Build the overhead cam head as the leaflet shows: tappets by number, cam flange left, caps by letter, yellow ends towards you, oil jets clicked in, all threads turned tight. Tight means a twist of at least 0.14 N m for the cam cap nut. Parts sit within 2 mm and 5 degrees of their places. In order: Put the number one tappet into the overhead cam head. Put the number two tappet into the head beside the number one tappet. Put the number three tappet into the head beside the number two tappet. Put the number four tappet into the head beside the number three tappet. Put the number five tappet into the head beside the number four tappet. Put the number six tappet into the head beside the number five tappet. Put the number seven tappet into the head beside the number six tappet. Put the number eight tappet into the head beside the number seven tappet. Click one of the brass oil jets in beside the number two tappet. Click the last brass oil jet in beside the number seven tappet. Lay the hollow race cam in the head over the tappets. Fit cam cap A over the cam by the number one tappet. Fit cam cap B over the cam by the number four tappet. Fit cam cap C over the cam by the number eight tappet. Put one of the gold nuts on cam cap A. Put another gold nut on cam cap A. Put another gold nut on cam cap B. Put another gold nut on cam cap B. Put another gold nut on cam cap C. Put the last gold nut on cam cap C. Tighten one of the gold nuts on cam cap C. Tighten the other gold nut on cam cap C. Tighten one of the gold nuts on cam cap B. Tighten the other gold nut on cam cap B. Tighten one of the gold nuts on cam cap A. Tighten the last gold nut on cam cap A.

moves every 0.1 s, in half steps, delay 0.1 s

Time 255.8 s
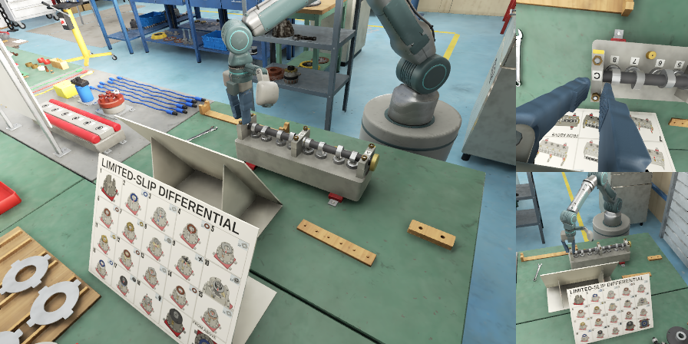C540 R482622457501600499569499428021e570527480

R473496465
R501498484
R532494517
R547494538
R530496535
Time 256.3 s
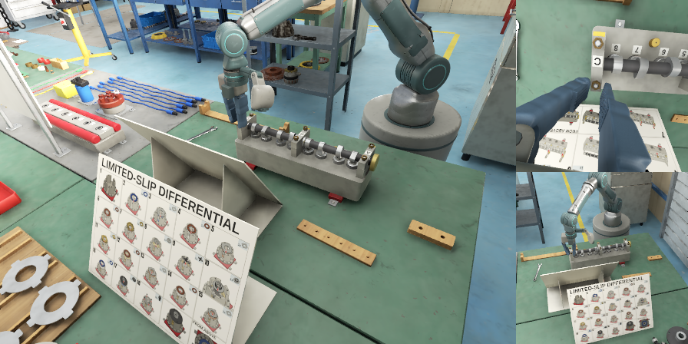C540 R481622454501600500570499428021e567530478

R500498514
R473500483
R461498462
R474498467
R502498486
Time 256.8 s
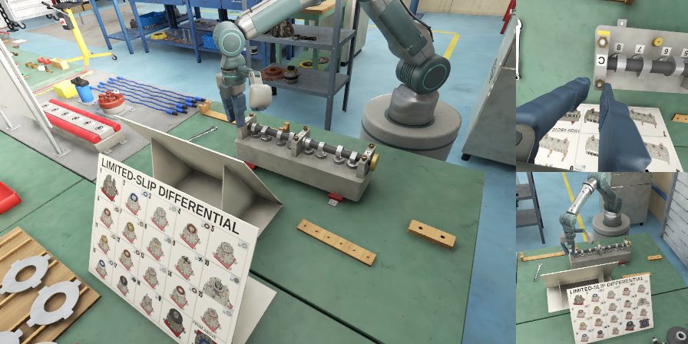C540 R477622452501600500570499428021e566531478

R532494517
R545494539
R530496535
R502498513
R473500483
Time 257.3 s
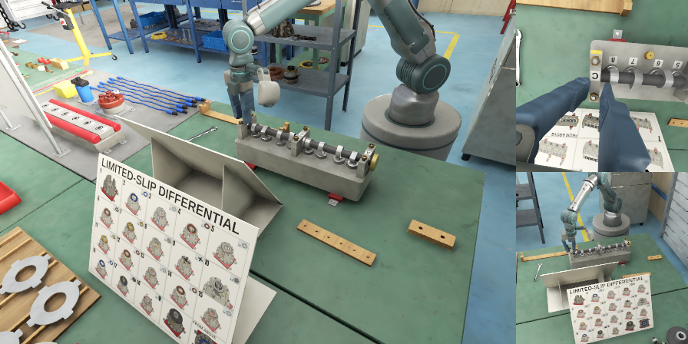C540 R483622457500600499570499428021e570527480

R462498463
R477498467
R501498487
R532494517
R545494536
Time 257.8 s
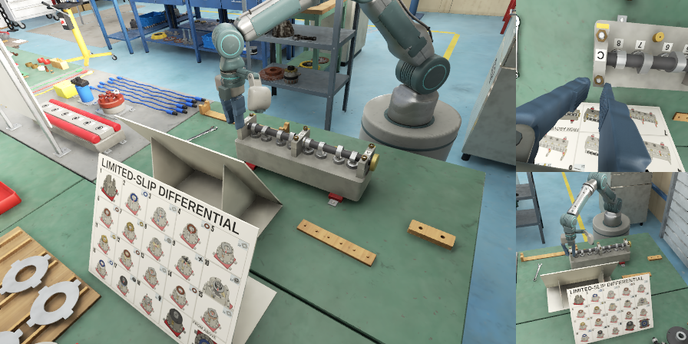C540 R478623452501600500570499428021e565532477

R530496535
R502498516
R474500484
R461498462
R474498467
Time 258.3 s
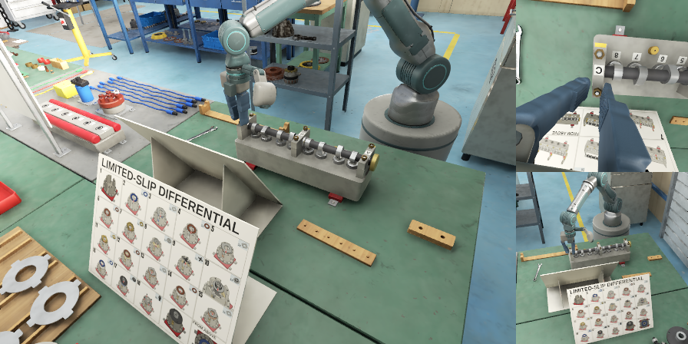C540 R480622455501600499570499428021e568529479

R502498486
R532494517
R547494538
R530496535
R500498514
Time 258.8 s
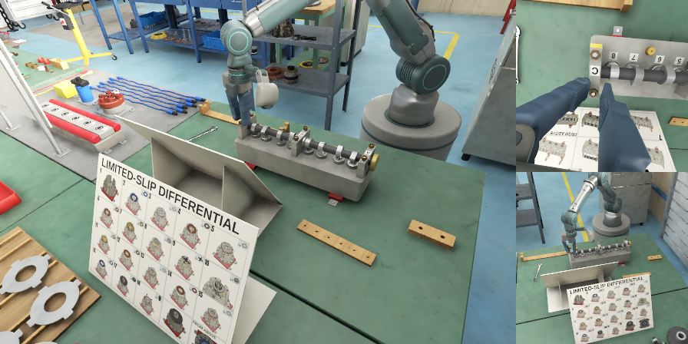C540 R483622457500600499570499428021e569528479

R473500483
R462498463
R474496467
R497498482
hold
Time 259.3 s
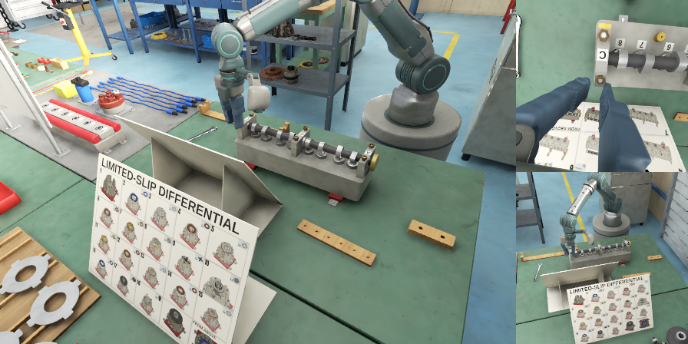C540 R477623451501600500570499428021e565532477

R507494500
R504496499
hold
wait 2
R527498525
R548498547
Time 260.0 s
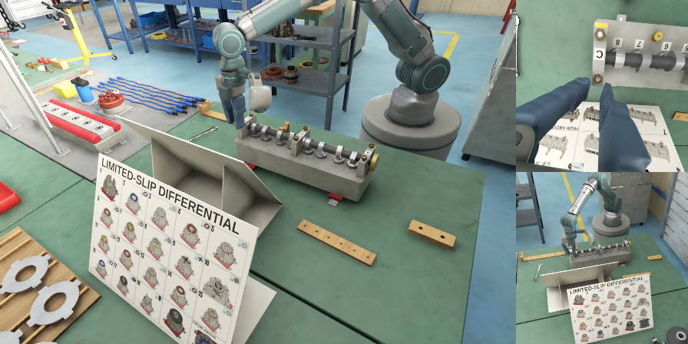C540 R478622451501600500570499428021e567530478

R535494542
R503496515
R472500481
R458500459
R472496464
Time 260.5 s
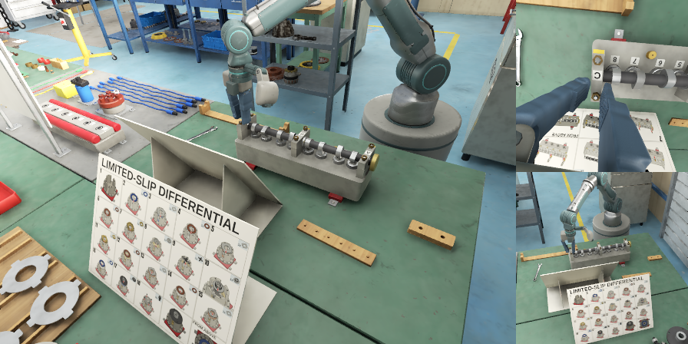C540 R482622456501600499570499428021e568529480

R500498486
R530494518
R544494538
R529496534
R502498513
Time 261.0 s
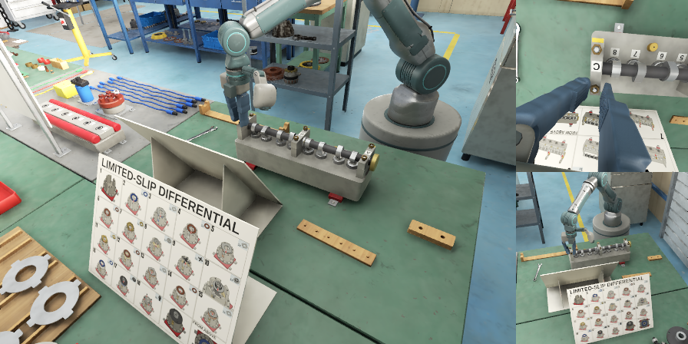C540 R483622457500600499570499428021e570527480

R474498484
R462498463
R473498465
R501498484
R532494517
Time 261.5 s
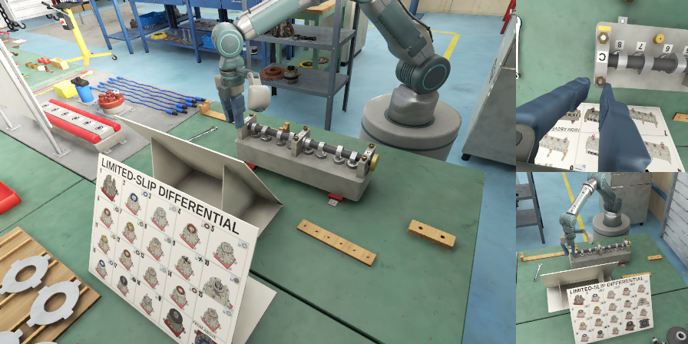C540 R477623452501600500570499428021e565532477

R545494539
R528496536
R502498516
R474500481
R461498462
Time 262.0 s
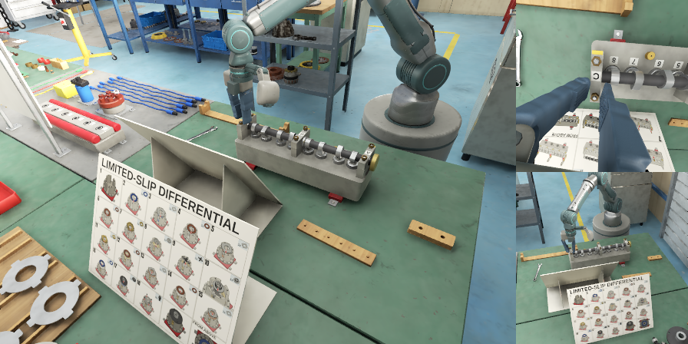C540 R483622458500600499570499428021e570527480

R473496465
R502498486
R532494517
R545494539
R530496535
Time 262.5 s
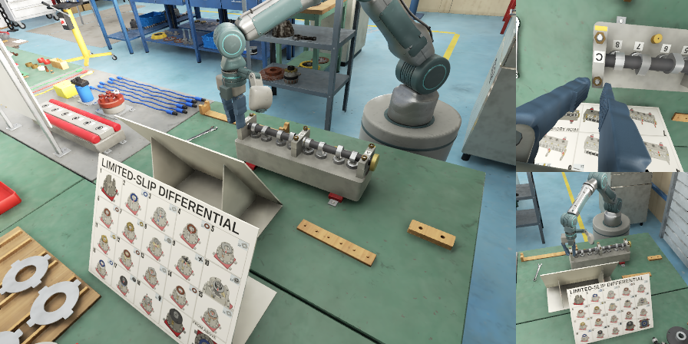C540 R480622453501600500570499428021e567530478

R503498515
R473500483
R461498462
R473498465
R502498486
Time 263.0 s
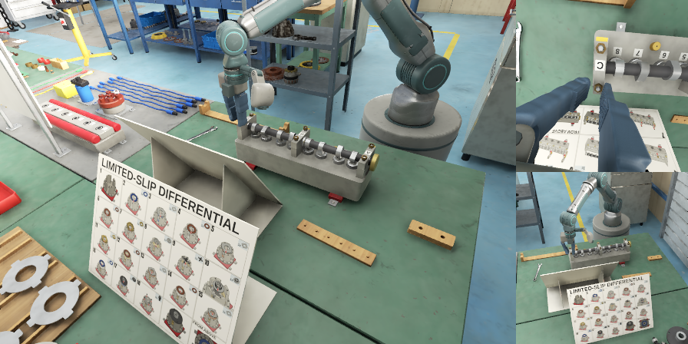C540 R478622453501600499570499428021e566531478

R532494517
R545494539
R530496535
R502498516
R474500484
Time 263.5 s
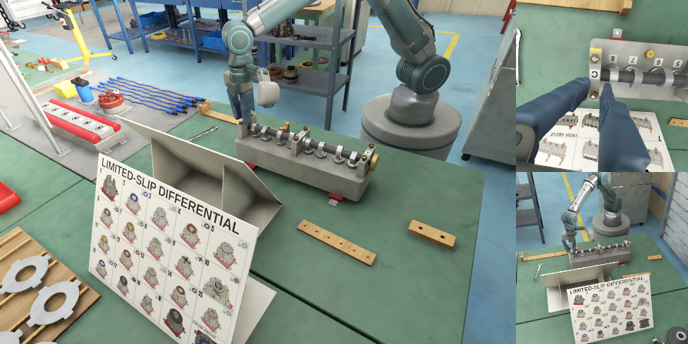C540 R483622457500600499570499428021e570527480

R461498462
R473498465
R501498484
R532494517
R545494539
